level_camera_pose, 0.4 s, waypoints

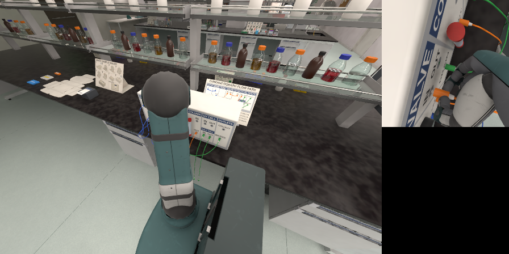R -98 566 645, -41 49 77, 47 84 -28, 0, tips 16 35 106, 19 57 108, 7 45 63. Base. Head -66 46. Camera 1559, 0 72 70, 100 0 0
R476641411459549577547584472000t500500500i500500500m500500500 B500500500 E500500

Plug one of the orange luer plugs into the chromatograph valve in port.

R476641414459548577546584473001t504516490i503483489 E501500
